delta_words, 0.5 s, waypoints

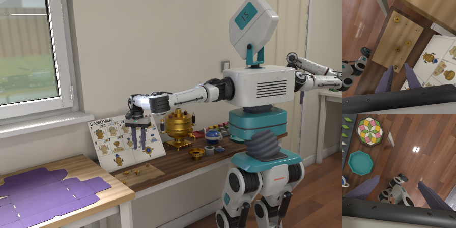R 701 431 1866, 0 100 0, 80 0 -61, 128. L -193 591 1593, 0 100 0, -95 0 30, 36. Base. Camera 730, -1 25 97, 100 4 0

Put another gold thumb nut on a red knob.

R right 0 L left 18 down 56 near 45 ccw 24 B500500500
